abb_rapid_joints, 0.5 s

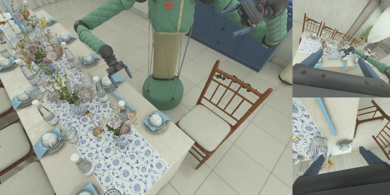R joints 13 64 -20 125 -108 59 -9, 657 -329 201, 43 49 -76, -75 66 0, 110. L joints 47 54 -19 124 -71 58 3, 654 190 593, 27 -93 -26, -88 -35 33, 110. Torso joints 726. Camera 1365 -143 954, -61 -3 -79, -5 100 -1
T_ROB_R: MoveAbsJ [13.1,64.1,-20.0,124.8,-107.9,59.2,-9.4], vmax, fine, tool0;
T_ROB_R: g_MoveTo 110.0;
T_ROB_L: MoveAbsJ [47.3,53.8,-19.3,124.5,-70.8,58.1,2.6], vmax, fine, tool0;
T_ROB_L: g_MoveTo 110.0;
Set_torso [725.5];

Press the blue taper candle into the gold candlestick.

T_ROB_R: MoveAbsJ [13.6,64.7,-21.7,124.6,-108.1,58.5,-9.4], vmax, fine, tool0;
T_ROB_L: MoveAbsJ [47.1,53.8,-19.3,124.5,-70.8,58.0,2.4], vmax, fine, tool0;
Set_torso [727.5];
